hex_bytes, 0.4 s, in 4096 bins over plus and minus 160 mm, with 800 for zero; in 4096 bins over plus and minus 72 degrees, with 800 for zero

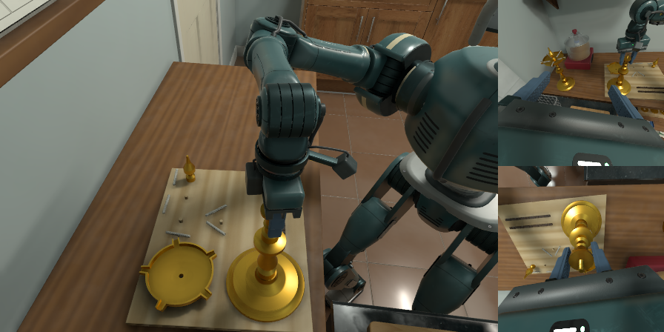R 44 436 323, -2 100 1, 9 1 -100, 37. L 335 248 147, -91 37 -16, -2 37 93, 110. Base. Camera 667, 1 70 71, 100 -1 0

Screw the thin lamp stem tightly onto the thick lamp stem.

7F480080281580BD8CFFF800800800800800800000800800800
